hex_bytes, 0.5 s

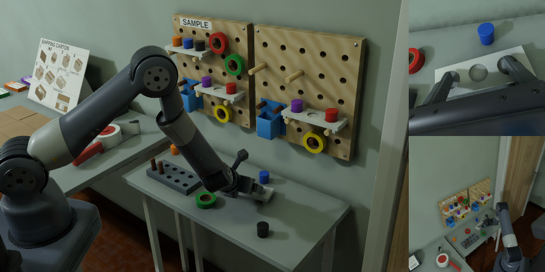R 65 762 1042, 36 64 68, 88 0 -47, 94. Camera 793, -4 48 87, 100 8 0

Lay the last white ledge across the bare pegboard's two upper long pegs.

7FD7FF808807804806825
